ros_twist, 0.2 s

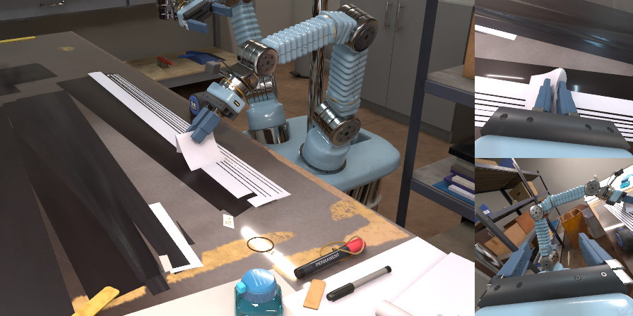R 320 -60 213, -25 97 -7, 92 22 -31, 94. L 619 341 60, 74 -2 -67, -3 -100 0, 16. Camera 1118 1307 528, -48 -76 -44, -84 54 -2

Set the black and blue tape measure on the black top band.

right_twist: {linear: {x: 0.000, y: 0.000, z: 0.000}, angular: {x: 0.00, y: 0.00, z: 0.00}}
right_gripper: {position: 0.094}
left_twist: {linear: {x: 0.000, y: 0.002, z: 0.002}, angular: {x: 0.00, y: 0.00, z: 0.00}}
left_gripper: {position: 0.043}
